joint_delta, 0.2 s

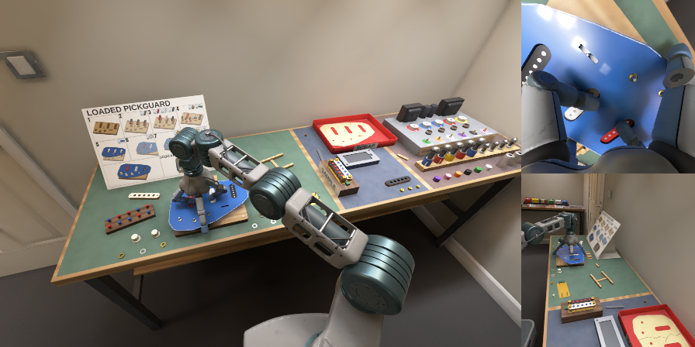R joints 31 -81 68 23 -21 89 -32, 531 340 19, -1 0 -100, -20 98 0, 41, tips 0 -30 128, 118 0 143, 0 30 128, -101 0 154. Torso joints 474. Base. Head -3 44. Camera 22 159 650, 72 -3 -69, -5 -100 0

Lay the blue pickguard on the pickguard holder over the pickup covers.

R502498507492500500500485t500506495i493500505m500490493r504500502 E500500
